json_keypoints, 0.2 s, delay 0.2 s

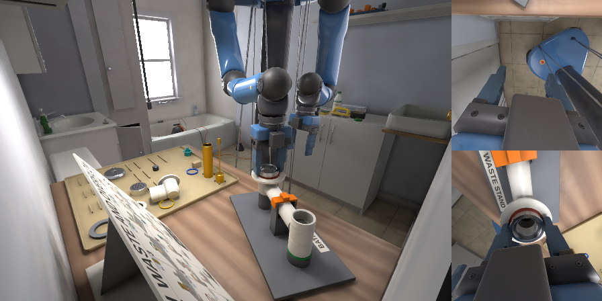R 527 71 991, -1 0 -100, 52 -85 -1, 57. L 307 155 971, 12 -3 -99, -64 -77 -5, 70. Base. Camera 1064 120 1268, -88 -28 -39, -30 95 -1
{"right": {"points": [528.1, 70.7, 1111.3, 506.8, 104.0, 991.6, 547.1, 38.0, 991.0]}, "left": {"points": [293.6, 158.6, 1089.7, 278.7, 120.7, 968.2, 336.2, 189.8, 972.9]}, "base": [0.0, 0.0, 0.000]}

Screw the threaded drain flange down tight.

{"right": {"points": [529.3, 69.2, 1110.4, 532.6, 102.7, 990.4, 525.4, 35.6, 990.5]}, "left": {"points": [294.3, 158.0, 1089.6, 279.4, 120.2, 968.1, 336.9, 189.2, 972.8]}, "base": [0.1, -0.2, -0.001]}
